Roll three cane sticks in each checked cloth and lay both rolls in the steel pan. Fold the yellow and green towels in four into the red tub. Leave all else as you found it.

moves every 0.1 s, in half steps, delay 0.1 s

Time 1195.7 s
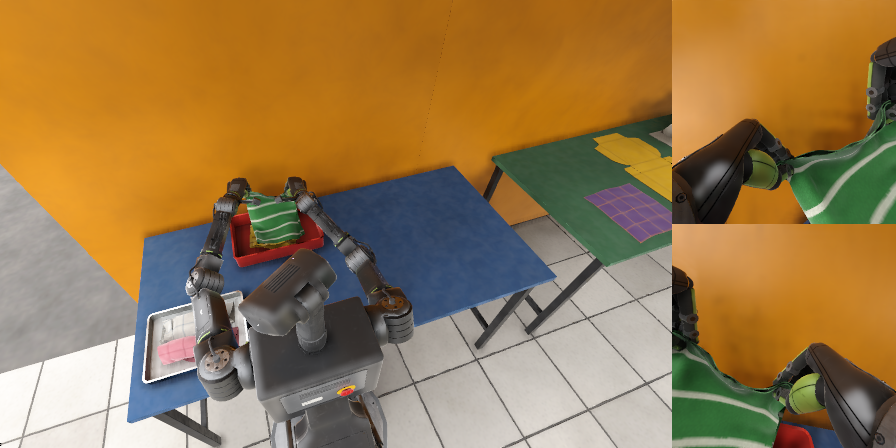C549 R446735508459578547494446584000t516538624i522551626m502547626r487547622l472549609e520733412 L402730500504584554506554416000t514462625i522449626m504450627r487453622l472451609e397715379

L501496496
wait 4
L502496494
hold
L502498494
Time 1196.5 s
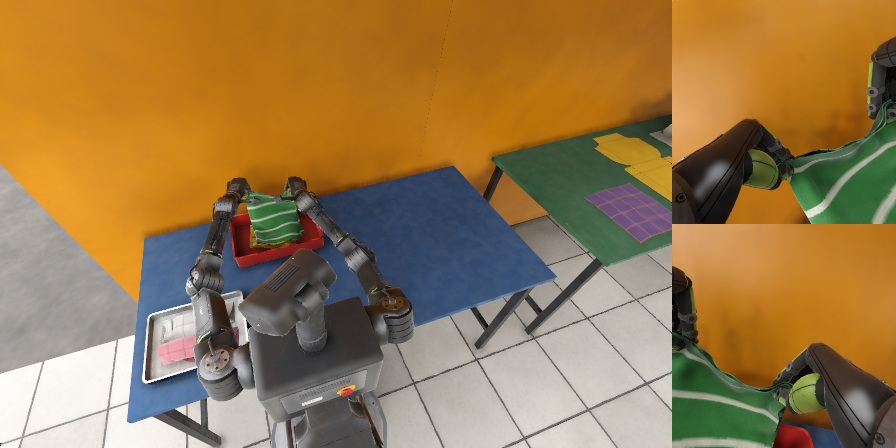C549 R446735508459578547494446584000t516538624i522551626m502547626r487547622l472549609e519732412 L402730500504584554506554416000t514462625i522449626m504450627r487453622l472451609e397715379

hold
hold
hold
R501500498501500498500 L501504496499498497500
R501504498501498496500 L502510494500498496500
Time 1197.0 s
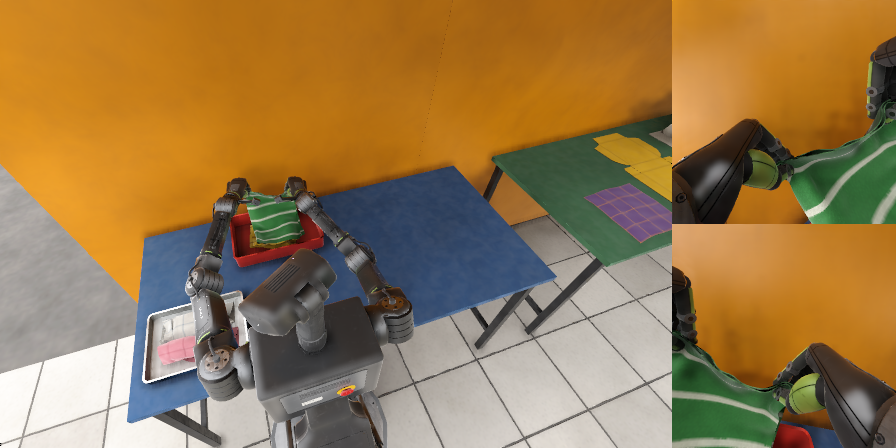C549 R446735508460579547494446584000t516538624i522551626m502547626r487547622l472549609e519732412 L402731500504584554507554416000t514462625i522449626m504450627r487453622l472451609e397715379

R499506497502496494500 L502514494501498496500
R501506498502496494500 L500514494501498496500
R503506499501498496500 L503514493500496496500
R503508497501498496500 L504512491500496494500
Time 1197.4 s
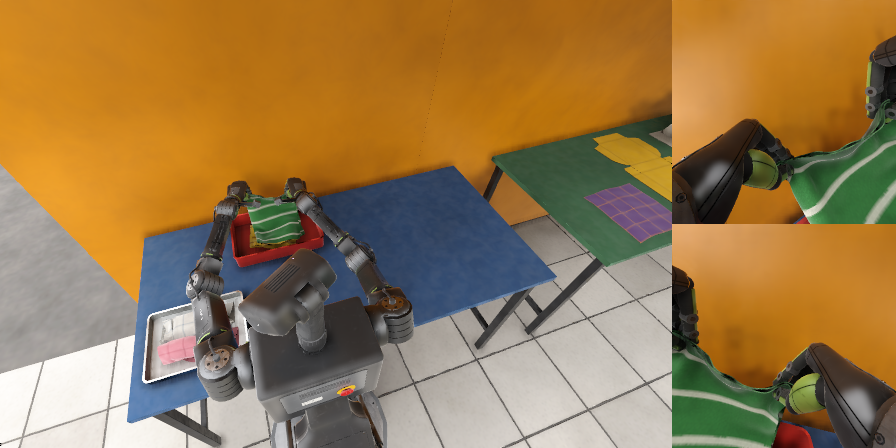C549 R446737508461579547490446583000t516538624i522551626m502547626r487547622l472549609e520732412 L402734500506584555510554416000t514462625i522449626m504450627r487453622l472451609e396718378

R504508495500496496500 L504514489500496496500
R505508493495494496500 L506512485496496499500
R505508491494494498500 L509512482494496498500
R507508488494494498500 L509510478494494498500e490508492
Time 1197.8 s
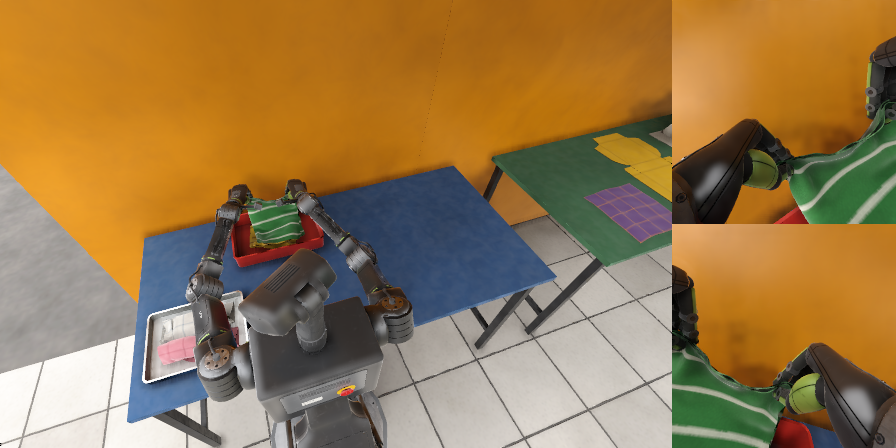C549 R447739507462582544485448584000t516538624i522551626m502547626r487547622l472549609e521733413 L403738497506585553515552416000t514462625i522449626m503450627r487453622l472451609e395722376

R507510483494494498500 L508512475494494498500
R507510481494494498500 L511514472493494497500
R511516478493496497500 L512518470491494495500
R510520474491496496500 L511520466491496496500
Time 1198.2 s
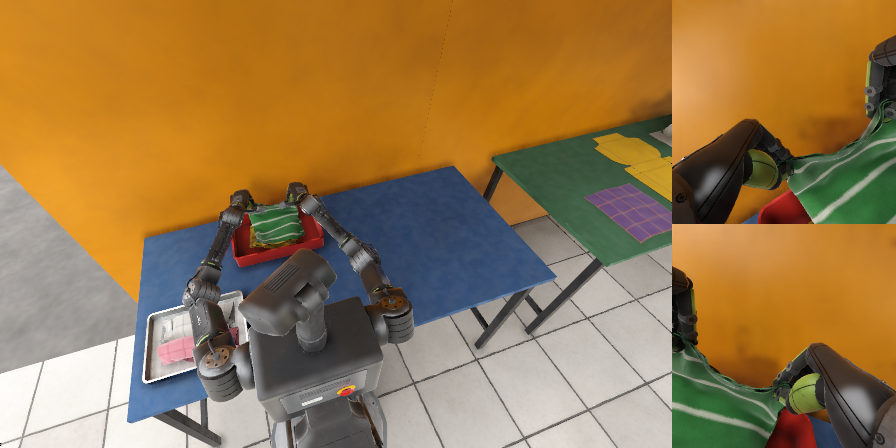C549 R448742504462584539481452585000t516538624i522551626m502547626r487547622l472549609e524734412 L405741492506587549519548414000t514462625i522449626m503450627r487453622l472451609e393724374

R512524470489494496500 L513526462491496496500
R512524468489494496500 L513528460491496496500
R513528466491496496500 L516528459489496496500
R511528466491496496500 L515528461489496496500
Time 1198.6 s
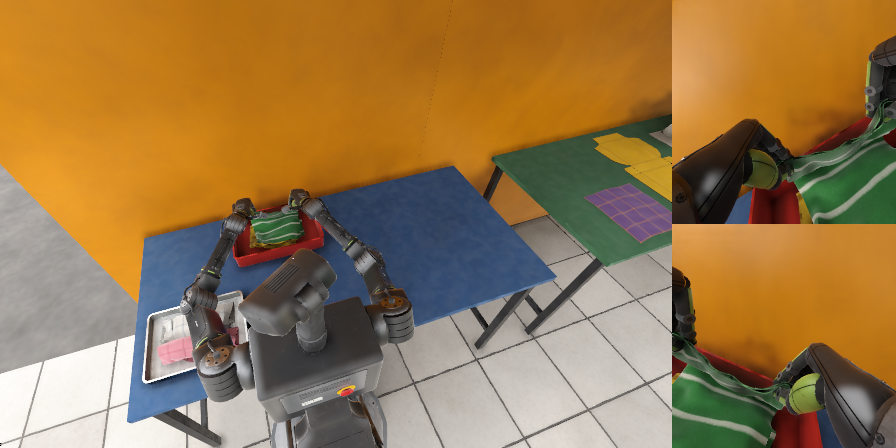C549 R450749496464588530476460588000t516538624i522551626m502547626r487547622l472549609e529738411 L408748483507590542524540411000t514462625i522449626m503450627r487453622l472451609e389730369

R513526466489496496500 L513528462489496496500
R512524468489496496500 L512528464489496496500
R512526468489498496500 L511526466489498496500
R512526470489498496500 L513528466489498496500
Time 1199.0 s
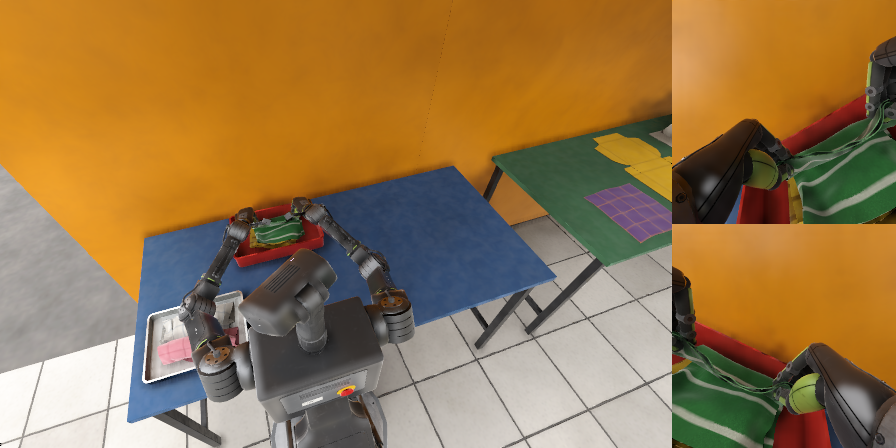C549 R453755490466591523473467590000t516538624i522551626m502547626r487547622l472549609e532741410 L410754476509593536528533410000t514462625i522449626m503450628r487453622l472451609e388734366

R508524473487496495500 L512524470487498495500
R508522475489496496500 L510522474486498497500e495500496
R508518480491498496500 L507518477490498498500
R507516481493500497500 L506516479494498498500
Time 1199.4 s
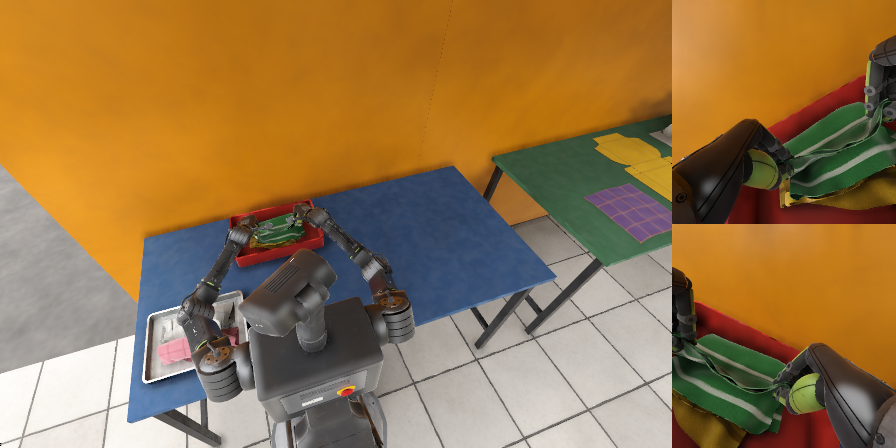C549 R455761484468594515470475592000t516538624i522551626m502547626r487547622l472549609e534743408 L412759470511595528530524407000t514462625i522449626m503449628r487453622l472451609e387736364

R507512483494500498500 L505514483494500498500
R506512485494498498500 L506512485494500498500
R504510489494498498500 L504510489493500497500
R503506493494500498500 L504508491
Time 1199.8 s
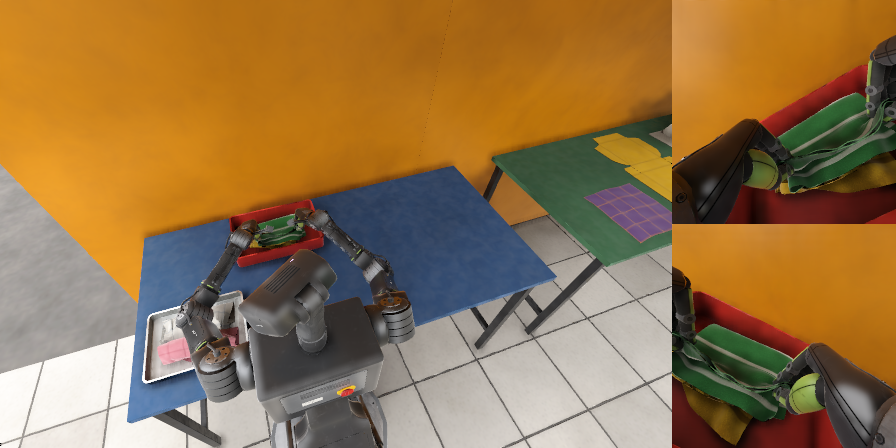C549 R456764481470595510469480593000t516538624i522551626m502547626r487547622l472549609e535745407 L414763466512596524531519407000t514462625i522449626m503449628r487453622l472451609e386737362

R502502494 L502502494496500499500
Re501494503
R501498498
hold
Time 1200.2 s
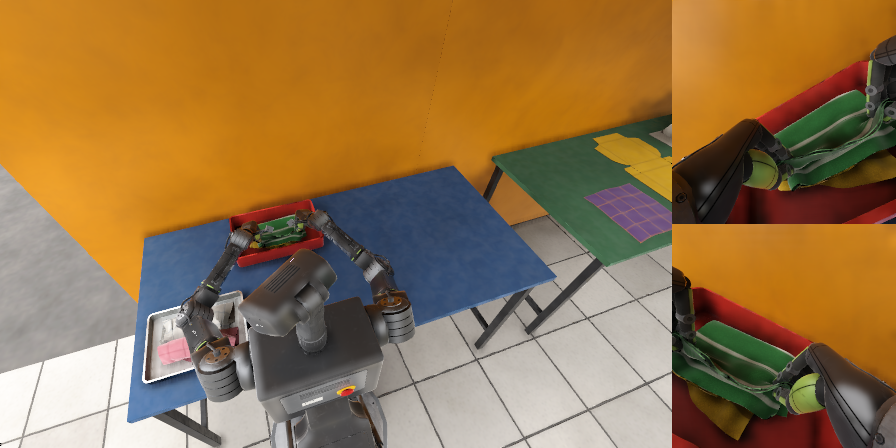C549 R456765480471595508469482593000t516538624i522551626m502547626r487547622l472549609e536745407 L414764465513597521531517406000t514462625i522449626m503449628r487453622l472451609e386737362

hold
L501498498
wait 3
L500498500
hold
hold
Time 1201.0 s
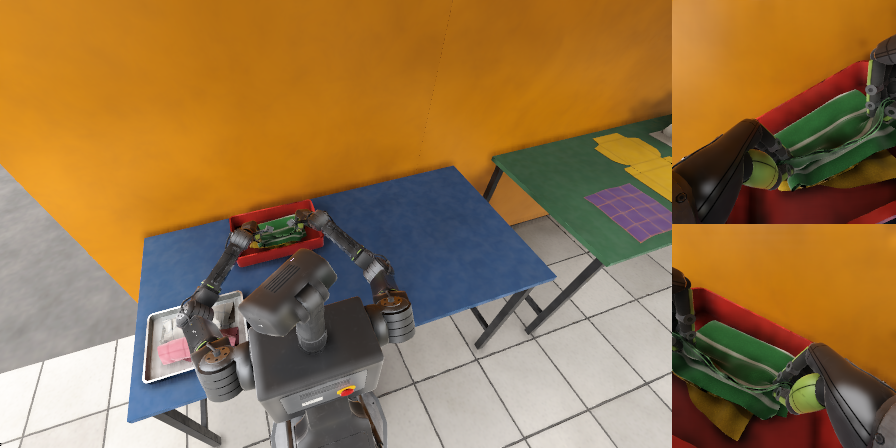C549 R456765480471595508469482593000t516538624i522551626m502547626r487547622l472549609e536744407 L414764466513597521531517406000t514462625i522449626m503449628r487453622l472451609e386737362

hold
R502500494 L502500494
R504502491498500499500 L504502491
R504502489 L504504489501498498500
R504502491498498499500 L504504491
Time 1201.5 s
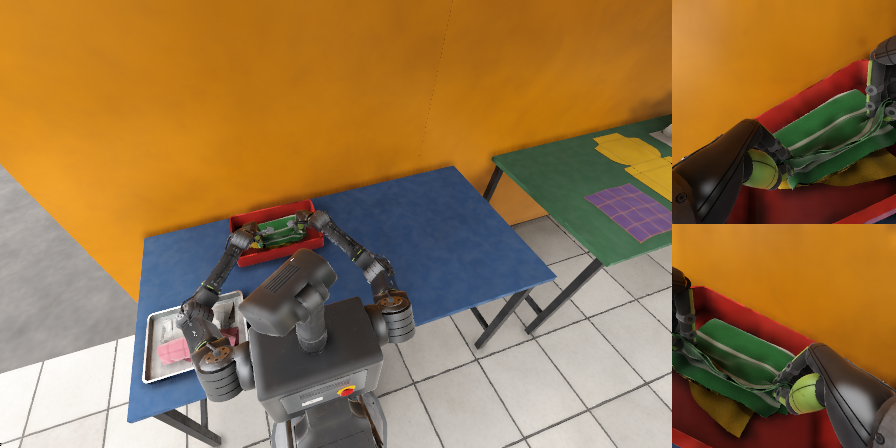C549 R456765479471595507469483594000t516538624i522551626m502547626r487547622l472549609e536745407 L414765465513597522531517406000t514462625i522449626m503449628r487453622l472451609e386737362

R504502491 L504504491
R504502491 L504504491498500499500
R503502493 L503502493
hold
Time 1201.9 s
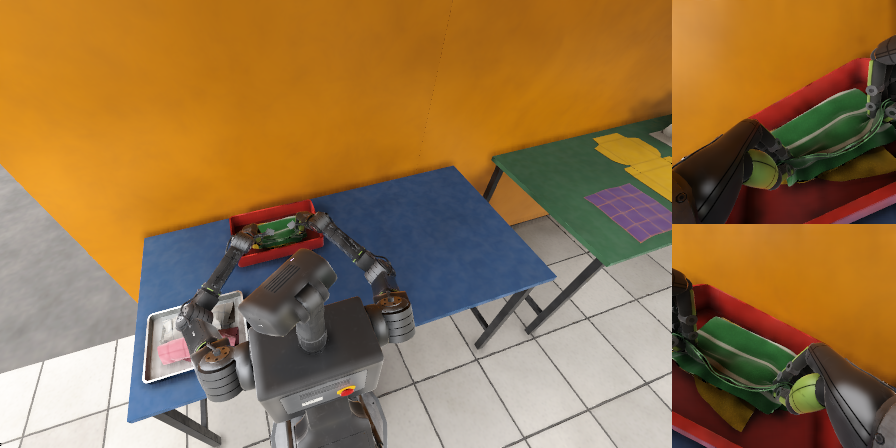C549 R457766477471596507468484593000t516538624i522551626m502547626r487547622l472549609e537746407 L415766463514597521532516407000t514462625i522449626m503449628r487453622l472451609e386739361

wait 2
Rt503531485i497481491m503493495r500502500l500502500 Lt505467484i497519491m501511493r500498500l499498500
Rt501513494i498497497m501504498r500511501l498509501 Lt503486494i499501499m500496498r500492500l498492501
Rt499490500i499514501m501520500r500521501l499520501 Lt502509499i499487500m501486499r499480502l499481501
Rt499482501i500518501m500522500r500524501l500521500 Lt501518500i499482500m502481498r499477500l500479500
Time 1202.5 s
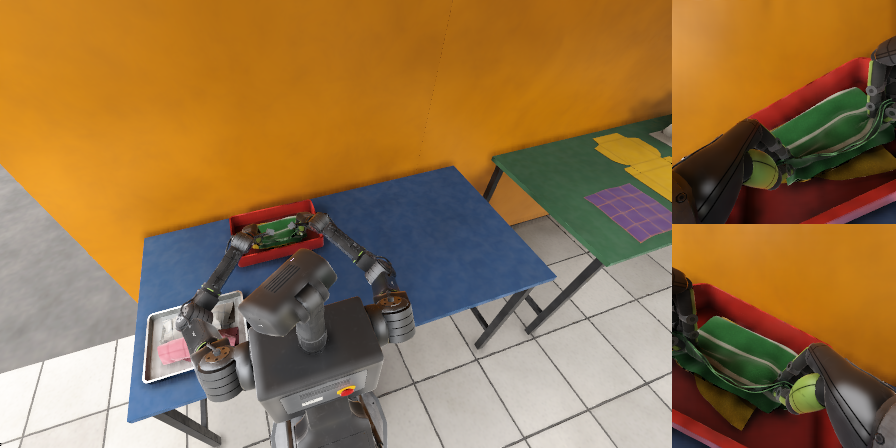C549 R457767477471596507468484593000t516539624i521552626m504549626r487550622l472551609e537746406 L415766463514597521532516407000t514461624i522448626m501448627r487451622l472449609e386739361

Rt499478501i500520499m501521500r501515499 Lt501522501i499481499m502482498r500482500
Rt499487501i500512499m501510500r500507499l501508499 Lt500514501i500487499m501489499r501492498
Rt500496500i500504499m500503500r500502499l501505499 Lt500504500i500495499r501497499l501495499
Rl501503500 Lm500500501
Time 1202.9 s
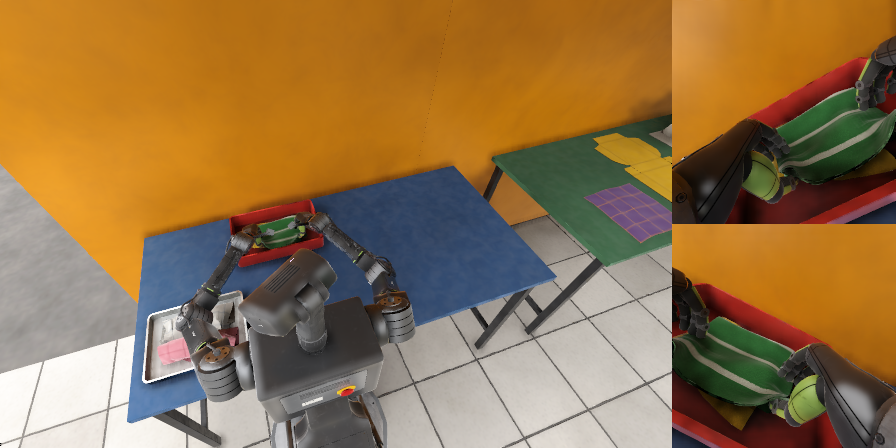C549 R457766477471596507468484593036t515521624i521572626m504573625r488572622l472572609e537746406 L415766463514597521532516407036t515479624i521428626m504428625r487428622l471429609e386739361

Lt500499500i500501500
hold
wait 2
L501498496
R501496496
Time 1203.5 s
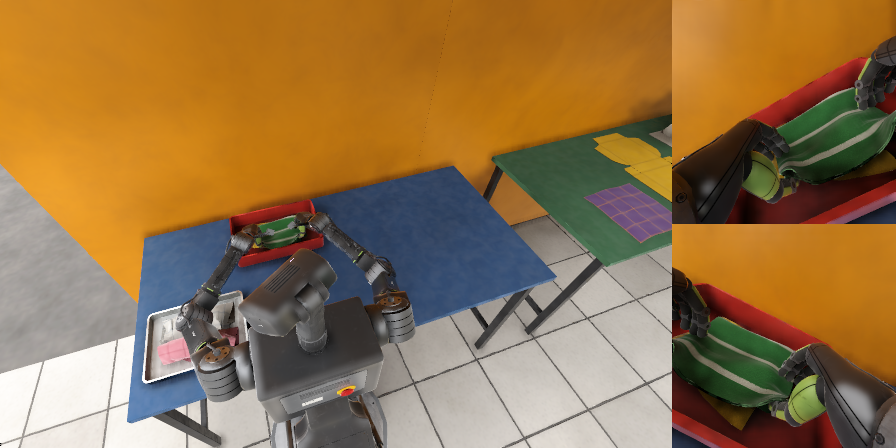C549 R457766477471596507468484593036t515521625i521572626m504573625r487573622l472575609e537746406 L415766463514597521532516407036t515479624i521428625m504428626r488428621l472425609e386739361

hold
R503498497 L501498496
R503498497 L501496496
R502496494 L502496494
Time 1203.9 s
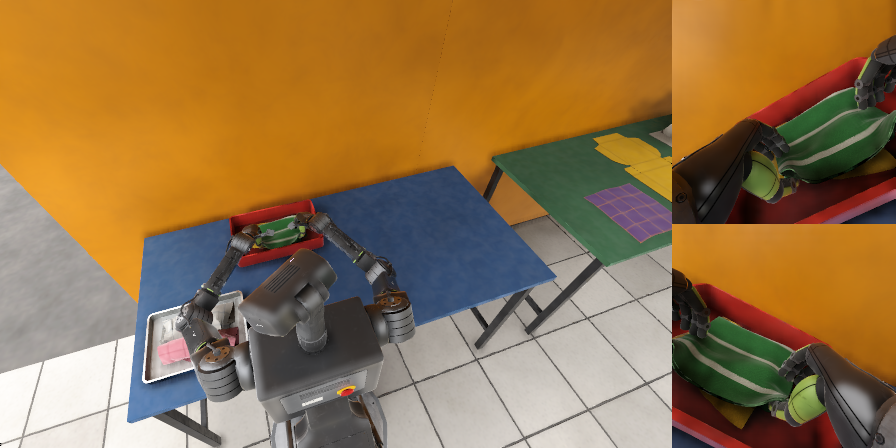C549 R457766477471596507468484593036t515521625i521572626m504573625r487573622l472575609e538746406 L415766463514597521532516407036t515479624i521428625m504428626r488428621l472425609e386739360

R502496494 L502496494
R503496493 L503496493
R503494493 L501496492
R503494493 L501494492
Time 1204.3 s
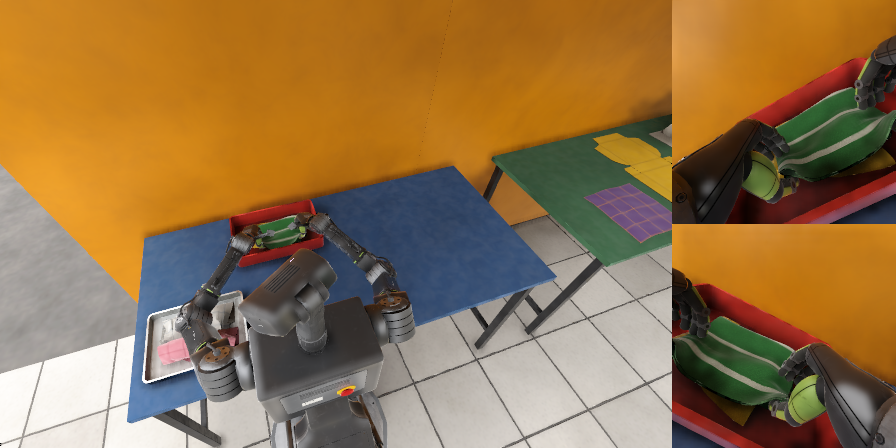C549 R458766476471596507468484593036t515521625i521572626m504573625r487573622l472575609e538746406 L415766462514597521532516407036t515479624i521428625m504428626r488428621l472425609e385739360

hold
R501498496 L503496497
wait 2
L501498498
R500496496 L501498496
R501496492 L503498493
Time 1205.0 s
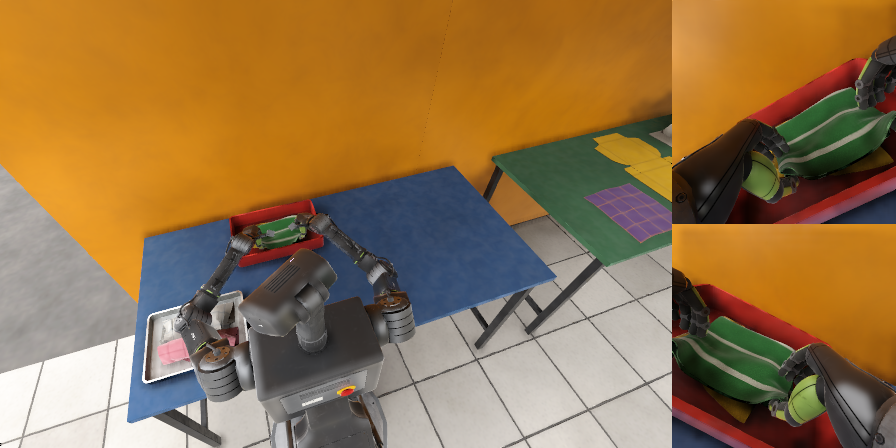C549 R458766475471596507468484593036t515521625i521572626m504573625r487573622l472575609e539747406 L415765461514597521532516407036t515479624i521428625m504428626r488428621l472425609e385739360

R504496491 L502496490
R504494489 L502494488
R504492489 L504492489
R504494489 L504494489
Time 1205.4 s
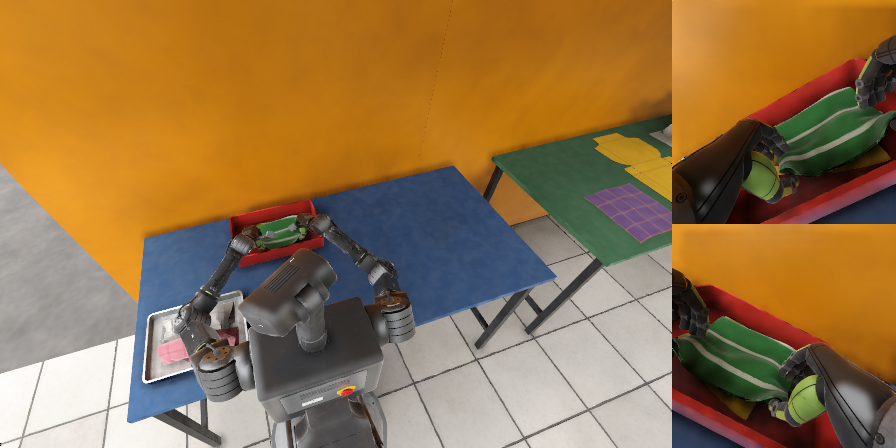C549 R458765474471596507468484593036t515521625i521572626m504572625r487573622l472575609e539747406 L416765459514597521532516407036t515479624i521428625m504428626r488428621l472425609e384740359

R504490491 L504492491
R504486491 L504486491
R504480491 L502480488
R504476489 L502476488
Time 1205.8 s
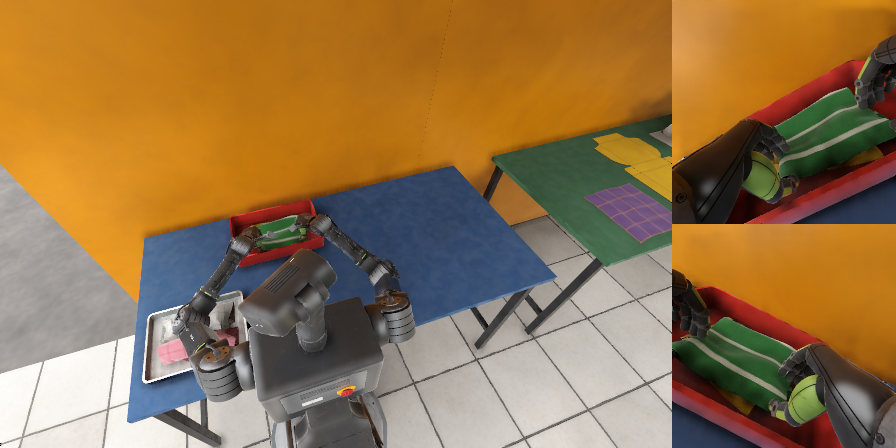C549 R459763471471596507468484593036t515521625i521572626m504572625r487573622l472575609e541747405 L417763457514597521532516407036t515479624i521428625m504428626r488428621l472425609e383739358

R504470489 L504470491
R502464490 L504464491
R501458492 L504458491
R501452492 L503454493
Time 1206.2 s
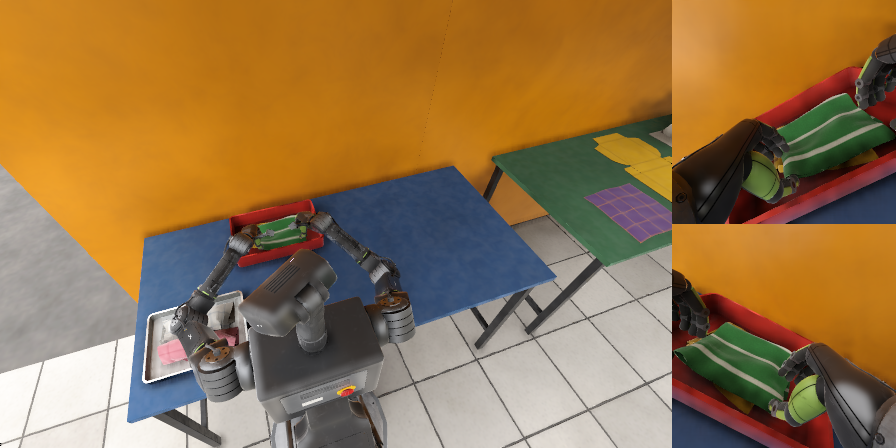C549 R459758470471596507468484594036t515521625i521572626m504572625r487573622l472575609e541746406 L417757456514597521532516407036t515479624i521428625m504428626r488428621l472425609e382738358

R505452493501500498500 L503452493502500501500
R507454494503500499500 L501452492504502501500e490478505
R508454495504500500500 L495454490506502502500
R510454495507500498500 L494456489506502502500
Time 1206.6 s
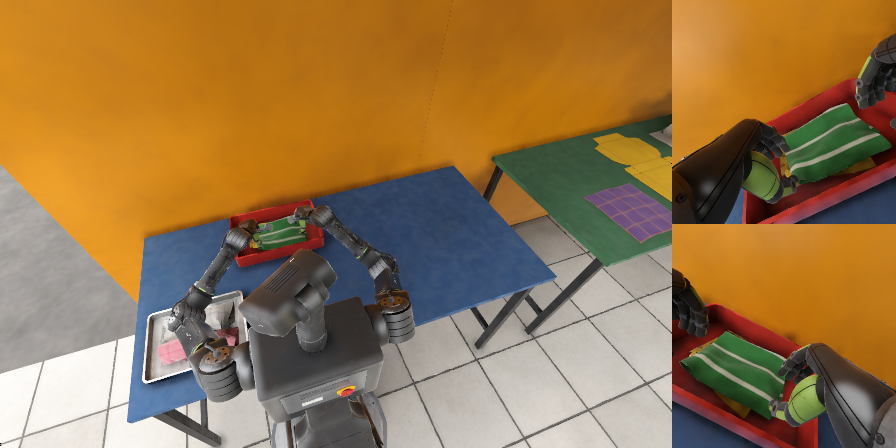C549 R460748469472596508468483593036t515521625i521572626m504572625r487573622l472575609e540742409 L417748454514596523531517407036t515479624i521428625m504428626r488428621l472425609e381734360

R514454497507500498500 L490456487506504502500
R518456498507500498500e513480511 L487456489506504502500
R520456499507500498500 L484454487505502504500
R522456500506500500500 L484456487503502503500
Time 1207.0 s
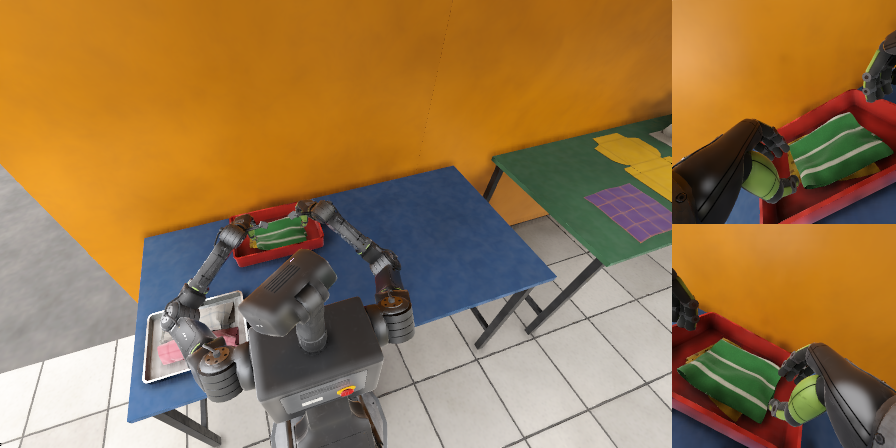C549 R463738469473595512468479592036t515521625i521572626m504572625r487573622l472575609e542738411 L415738452513596527529522407036t515479624i521428625m504428626r488428621l472425609e378730359

R518464498 L487466490504502501500
L493482495
R503494499501500498500
hold
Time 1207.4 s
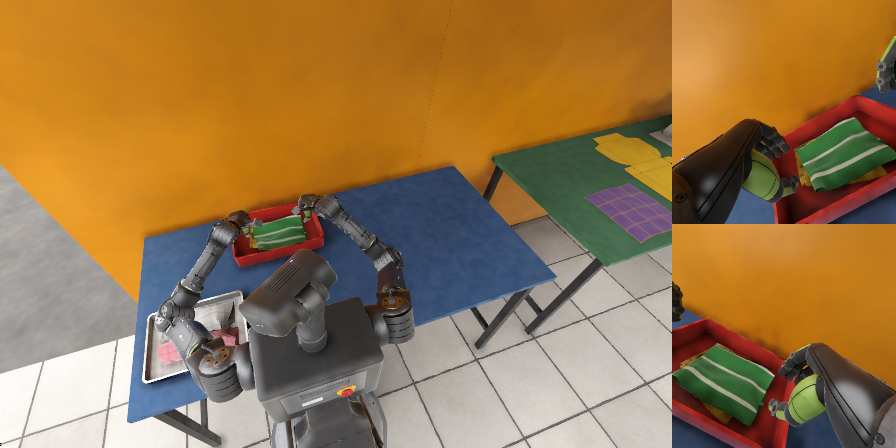C549 R466732469473595515468476592036t515521625i521572626m504572625r487573622l472575609e544735412 L412732451512595529527525407036t515479624i521428625m504428626r488428621l472425609e376728358

hold
hold
R503498493t500495500i500505500m500505500r500505500l500505500 L502496490t500506500i500494500m500494499r500494500l500494500
R508496486t500483500i500517500m500517500r500517500l500517499 L502496484t500518500i500482500m500483500r500482500l501486500
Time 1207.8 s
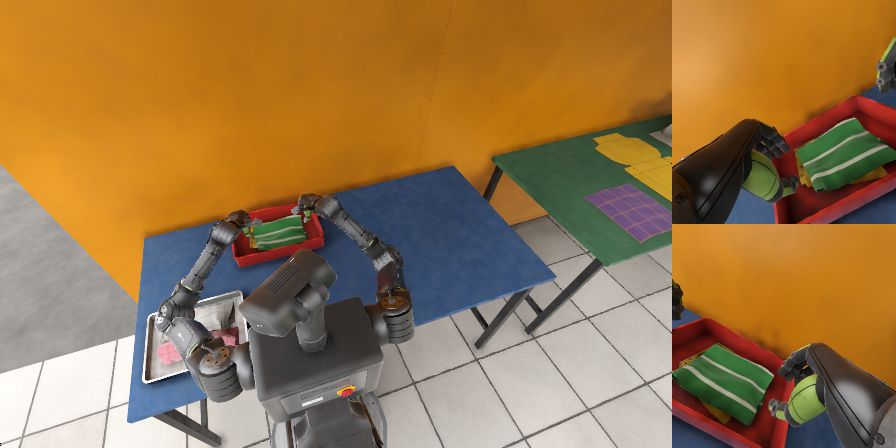C549 R466732469473595515468476592036t515521625i521572626m504573625r487573622l472575609e544735412 L412732451512595529527525407036t515479624i521428625m504428626r488427621l472425609e376728358

R513492477t500472500i500528500m500524501r501524501l499525495 L502494477t500529500i500472500m500476501r500476502l500478497
R515492473t500474499i500526499m500528499r500526501l500522493 L503490471t500527499i500473499m500473500r500477501l500479494
R515492472t500481497m500519499r500519499l500512495 L502490467t500518498m500481499r500485499
R516492470t500492498i500507498l500506497 L504492467m500489499r500489498l500492496
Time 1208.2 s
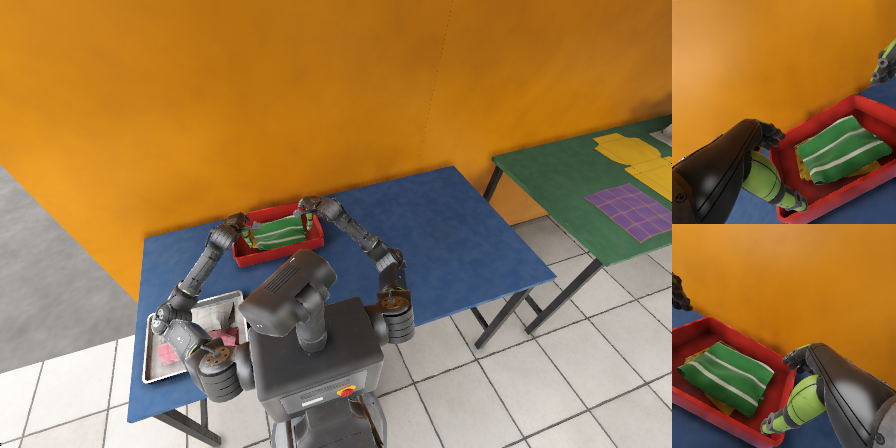C549 R469731464473595515468476592092t515494625i521601626m504600626r488600623l472601604e546736412 L412730446511595529528525407094t515508624i521397625m504401626r488402623l472402605e374728356

R515490472t500496499 L505492470r500493499l500497499
R515490472m500501500 L503492469r500496500
R515492472i500501500 L503492469l500499499
R516492470 L504492467
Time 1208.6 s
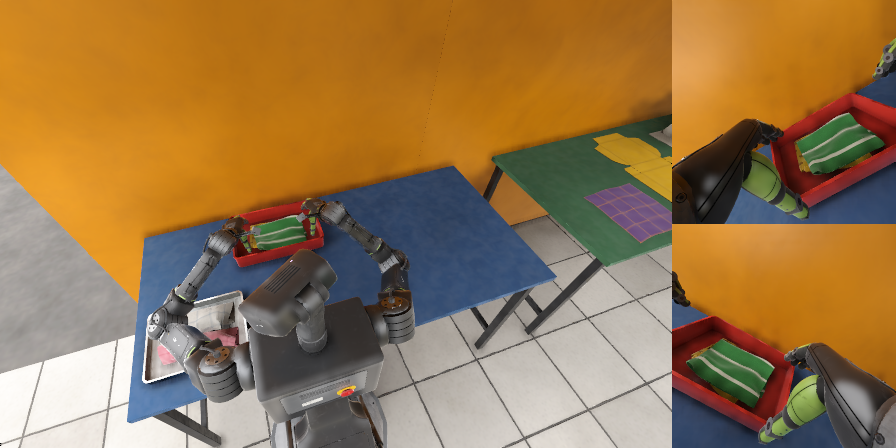C549 R472729458473595515468476592096t515488623i521605624m504606625r487606621l472604602e549737411 L413729439512595529527525407096t515512623i521395624m504394626r487393622l472397603e372728352

R516492470 L502490467e487492484
R515492472 L503490469
R515490472 L503492469
R515492472 L503492469
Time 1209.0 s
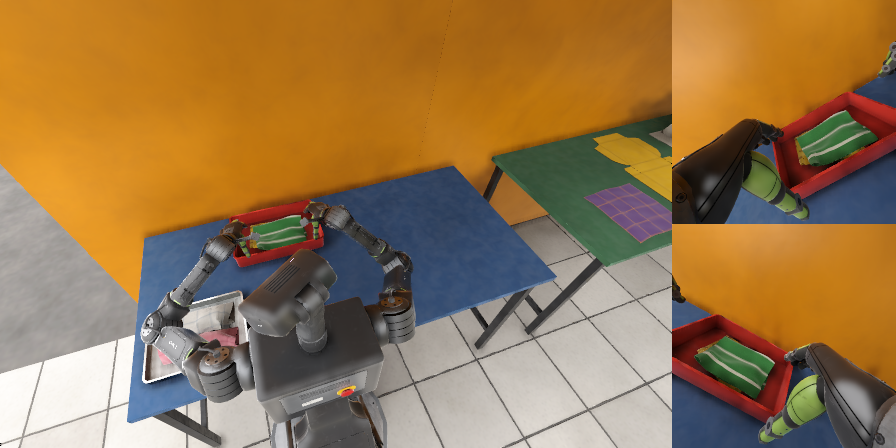C549 R475728451473595515468476592096t515488623i521606624m504606625r487606621l472604602e552738410 L414727432511595529528525407096t515512623i521395624m504394626r487393622l473399604e369727348

R515492472 L503492469
R515492472 L503492469
R514492475 L503492471
R512492479 L503492475
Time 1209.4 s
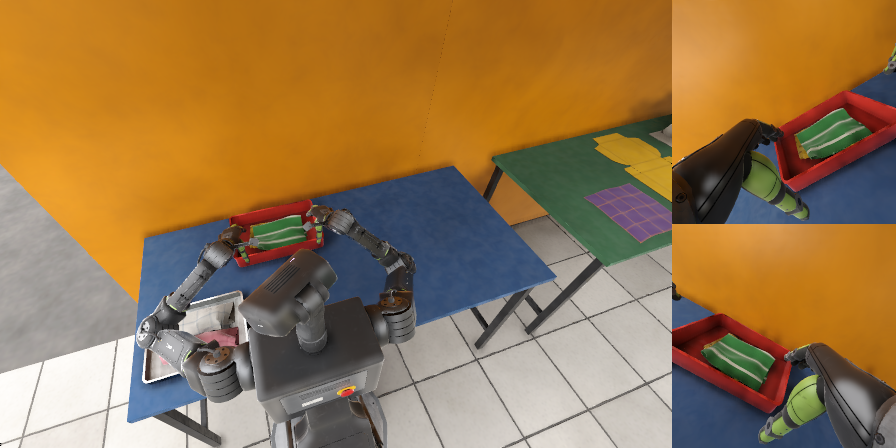C549 R478726446473595515468476592096t515488623i521606624m504606625r487606621l472604602e555738409 L414726425511595529527525407096t515512623i521395624m504394626r487393622l473399604e367727345

R509494482 L503494482
R507496488 L502496488
hold
R501498496 L501498496
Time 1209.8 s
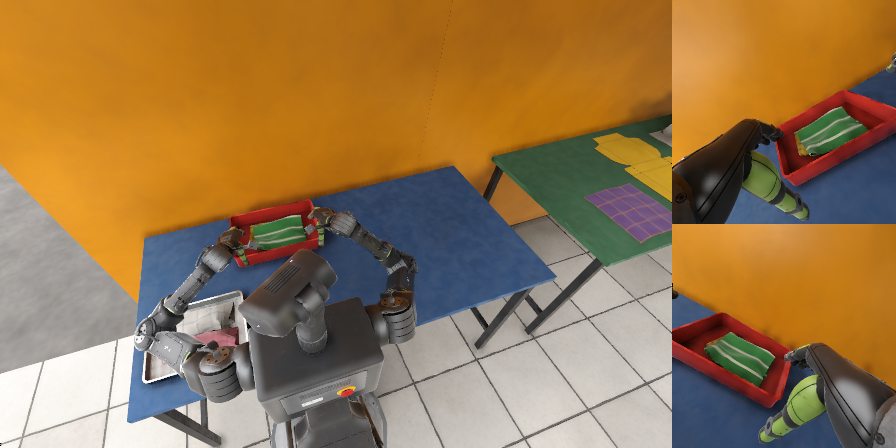C549 R480726443473595515468476592096t515488623i521606624m504606625r487606621l472604602e556738409 L415726423511595529527525407096t515512623i521395624m504394626r487393622l473399604e366727344

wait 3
B498500500
B491500500
B481500500
B470500500
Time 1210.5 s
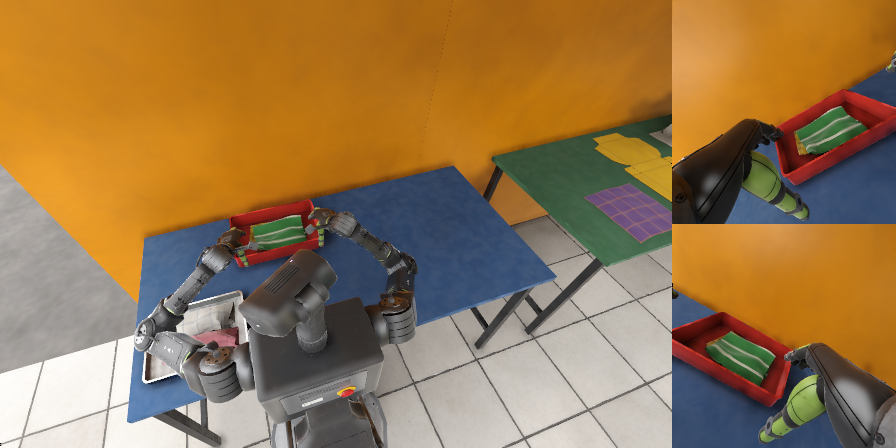C549 R480726442474595515468477592096t515488623i521606624m504606625r487606621l472604602e557738405 L415726421512595528527524407096t515512623i521395624m504394626r487393622l473399604e367727341

B461500500
B453500501
B447500501
B441500500
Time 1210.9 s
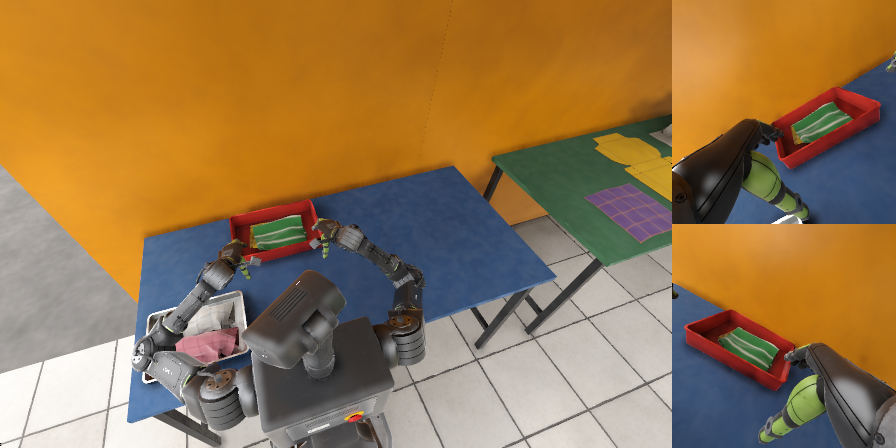C549 R485726426473595515468476592096t515488623i521606624m504606625r487606621l472604602e561738392 L420725406511595529527525407096t515512623i521395624m504394626r487393622l473399604e371727327

B436500500
B434500501
B433500501
L500498500 B432500500
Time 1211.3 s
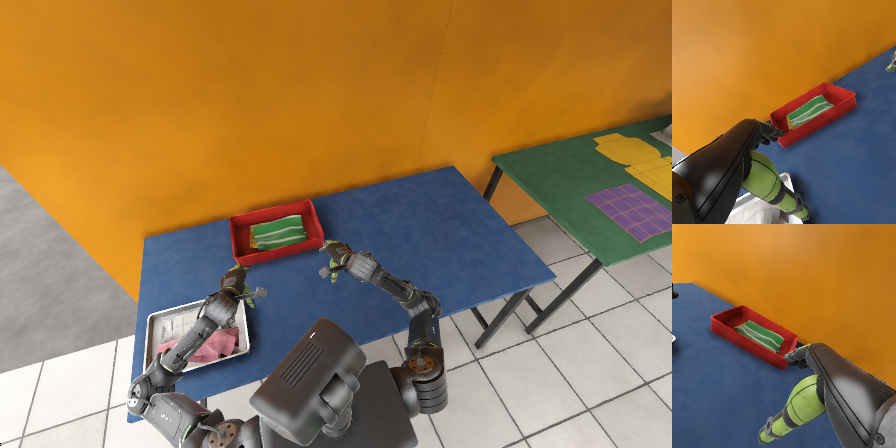C549 R493726400473595515468476592096t515488623i521606624m504606625r487606621l472604602e569738366 L428725380511595529528525407096t515512623i521395624m504394626r487393622l473399604e379727301

B434500500
B437500500
B442500501
B448500501
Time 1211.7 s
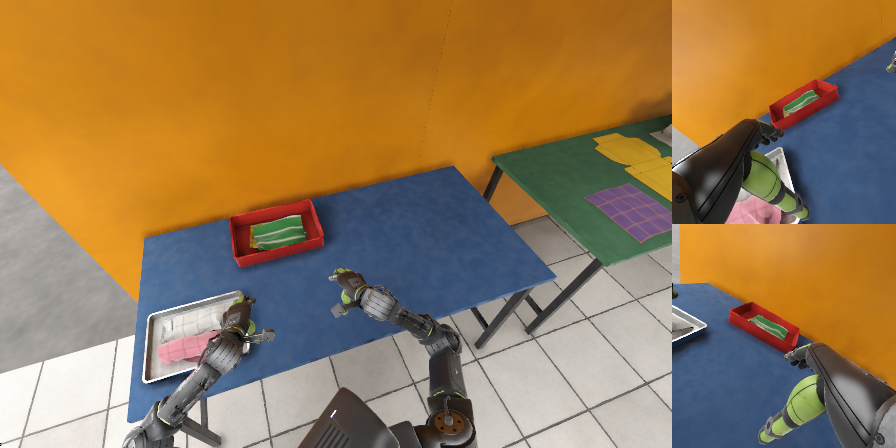C549 R502726369473595515468476592096t515488623i521606624m504606625r487606621l472604602e579738333 L437725349511595529528525407096t515512623i521395624m504394626r487393622l473399604e390727268

B455500500
B463500500
B472500500
B482500500
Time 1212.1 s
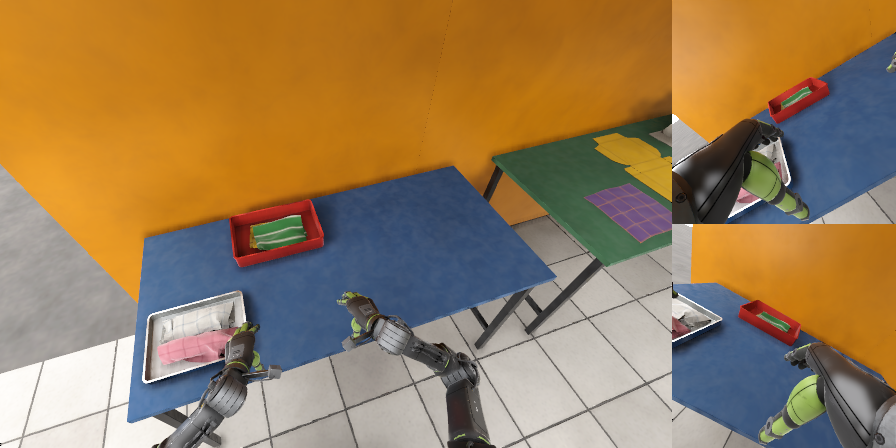C549 R508725351473595515468476592096t515488623i521606624m504606625r487606621l472604602e584738317 L443725331511595529528525407096t515512623i521395624m504394626r487393622l473399604e395727252

B492500500
hold
hold
hold
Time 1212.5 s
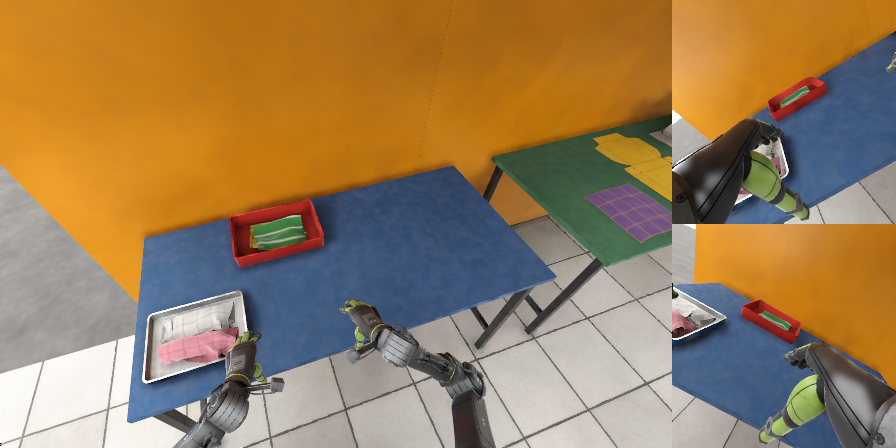C549 R509726348473595515468476592096t515488623i521606624m504606625r487606621l472604602e585738315 L444725328511595529528525407096t515512623i521395624m504394626r487393622l473399604e396727250

hold
hold
hold
hold
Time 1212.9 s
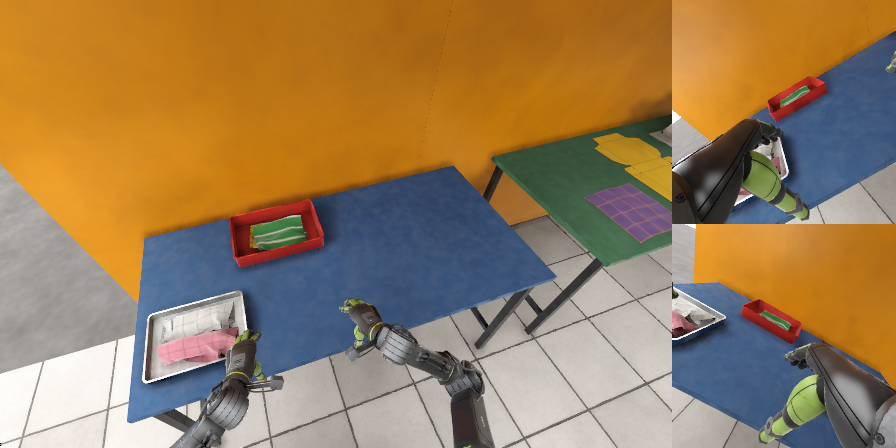C549 R509726349473595515468476592096t515488623i521606624m504606625r487606621l472604602e585738315 L444725328511595529528525407096t515512623i521395624m504394626r487393622l473399604e396727250

hold
hold
hold
R501498498 L501498498
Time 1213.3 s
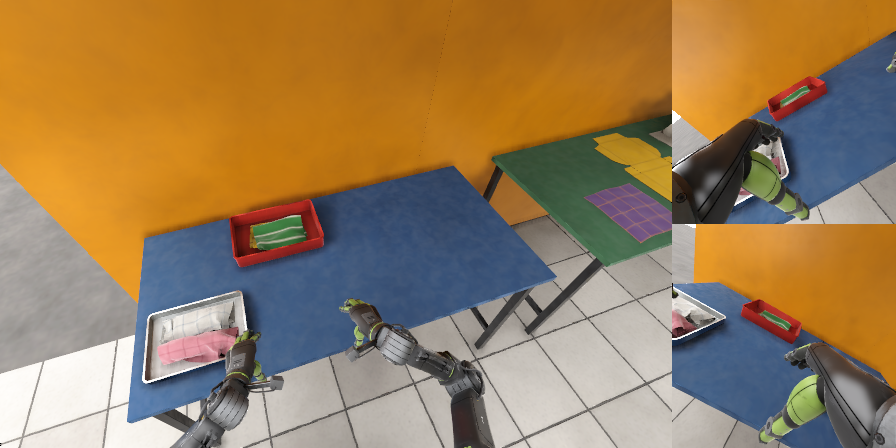C549 R509726349473595515468476592096t515488623i521606624m504606625r487606621l472604602e585738315 L444725328511595529528525407096t515512623i521395624m504394626r487393622l473399604e396727250

hold
hold
hold
hold
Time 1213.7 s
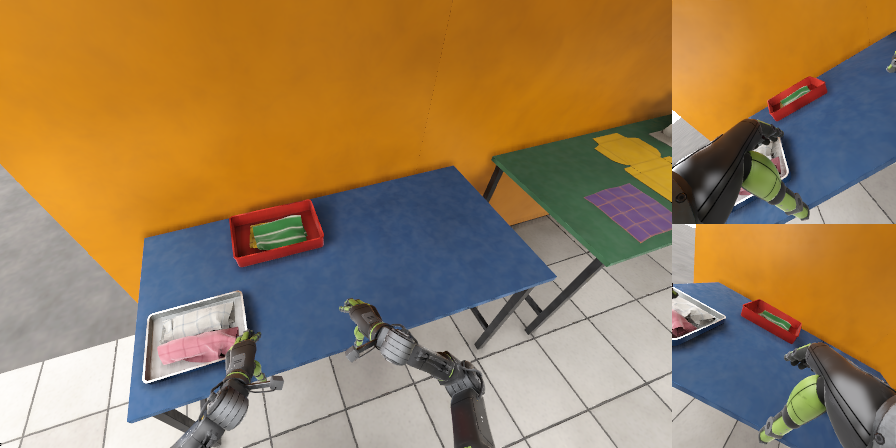C549 R509726349473595515468476592096t515488623i521606624m504606625r487606621l472604602e585738315 L444725328511595529528525407096t515512623i521395624m504394626r487393622l473399604e396727250

hold
hold
hold
hold
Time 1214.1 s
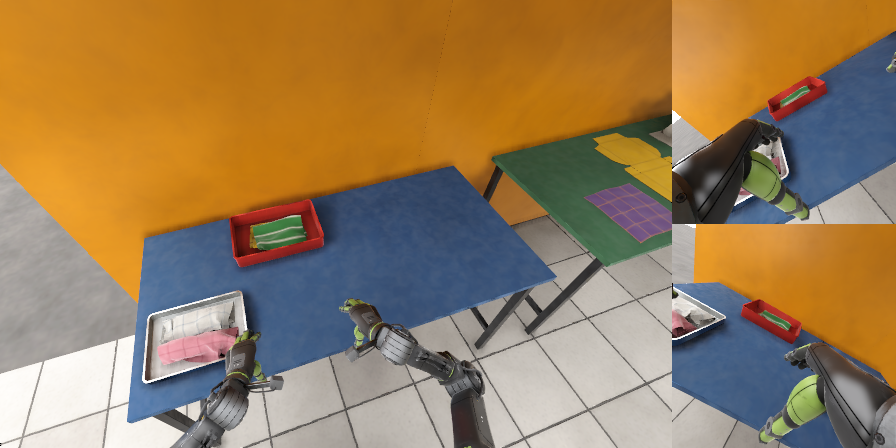C549 R509726349473595515468476592096t515488623i521606624m504606625r487606621l472604602e585738315 L444726328511595529528525407096t515512623i521395624m504394626r487393622l473399604e396727250

done
